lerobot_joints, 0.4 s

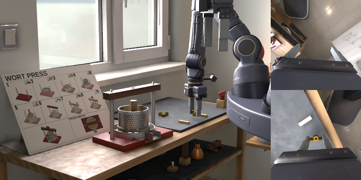R joints 29 28 -16 138 -86 8 25, 233 -351 46, 0 0 -100, -31 95 -1, 44. L joints 13 6 -5 79 -19 88 -18, 393 423 406, 0 0 -100, 0 100 0, 110. Torso joints 576. Base. Camera 708 1430 490, -12 -98 -18, -99 12 -1
{"right_j1.pos": 29.1, "right_j2.pos": 28.5, "right_j3.pos": -15.5, "right_j4.pos": 138.0, "right_j5.pos": -86.1, "right_j6.pos": 7.5, "right_j7.pos": 24.9, "right_grip.pos": 40, "left_j1.pos": 13.1, "left_j2.pos": 6.2, "left_j3.pos": -4.9, "left_j4.pos": 79.3, "left_j5.pos": -18.5, "left_j6.pos": 88.3, "left_j7.pos": -18.3, "left_grip.pos": 100, "t1.pos": 575.6, "forward.pos": 0.0, "left.pos": 0.0, "turn_left.pos": 0.0}

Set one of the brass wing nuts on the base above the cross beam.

{"right_j1.pos": 35.1, "right_j2.pos": 19.7, "right_j3.pos": 2.2, "right_j4.pos": 137.2, "right_j5.pos": -57.6, "right_j6.pos": 20.9, "right_j7.pos": -1.6, "right_grip.pos": 31, "left_j1.pos": 13.1, "left_j2.pos": 6.2, "left_j3.pos": -4.9, "left_j4.pos": 79.3, "left_j5.pos": -18.5, "left_j6.pos": 88.3, "left_j7.pos": -18.3, "left_grip.pos": 100, "t1.pos": 575.7, "forward.pos": 0.0, "left.pos": 0.1, "turn_left.pos": 0.0}
